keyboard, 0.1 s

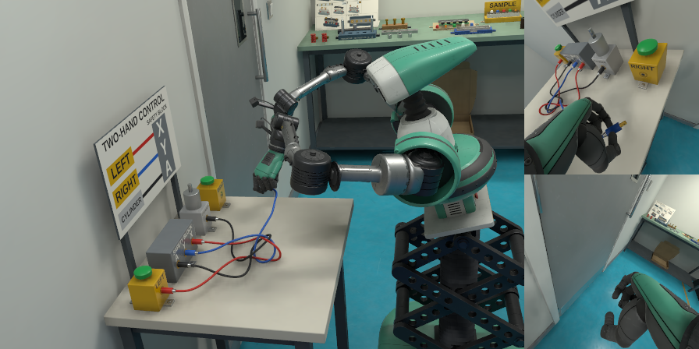R -52 794 1885, -26 97 1, 6 0 100, 14, tips 17 27 107, 17 68 108, 7 43 74, -10 40 66, -21 39 60. L -76 834 1609, 6 98 19, 72 -17 67, 1, tips 18 -35 106, 18 -58 108, 6 -45 63, -10 -42 56, -22 -41 51. Base. Camera 892, -5 43 90, 99 12 0

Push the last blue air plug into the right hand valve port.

L> a3 w3 i1 q4 x1
